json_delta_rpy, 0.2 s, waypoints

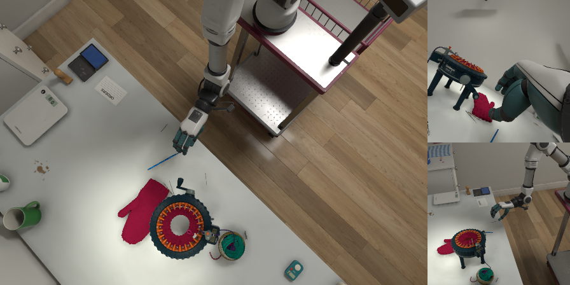R 890 43 160, 65 21 -73, 73 10 68, 40, tips 14 19 124, 21 74 126, 4 74 125, -12 75 122. Camera 937 217 1047, -13 -13 -98, -70 71 0

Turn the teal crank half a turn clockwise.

{"arm": {"position": {"x": 30.5, "y": 16.0, "z": -36.5}, "rotation": {"roll": 3.2, "pitch": -9.5, "yaw": -0.3}, "thumb": {"thumb_x": 0.1, "thumb_y": -0.3, "thumb_z": 0.0}, "index": {"index_x": 0.0, "index_y": 0.1, "index_z": 0.0}, "middle": {"middle_x": 0.0, "middle_y": 0.1, "middle_z": 0.0}, "ring": {"ring_x": 0.0, "ring_y": -0.1, "ring_z": 0.0}}}
